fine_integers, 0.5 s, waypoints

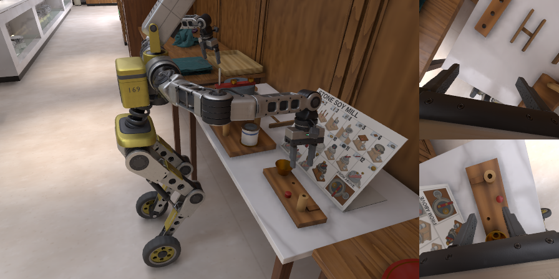R 406 -562 150, -4 -22 -97, -99 13 2, 50. L 385 301 252, 24 9 -97, 34 -94 0, 110. Base. Camera -108 -1144 697, 27 80 -54, 95 -31 1
40642,-56207,15035,19538,-22128,2060,4997,38521,30145,25189,-30260,-5325,-3937,10970,0,0,0

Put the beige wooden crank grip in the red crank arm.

37988,-64068,10952,17762,-23285,2412,4997,38504,30155,25218,-30253,-5325,-3937,10970,-11,5,3
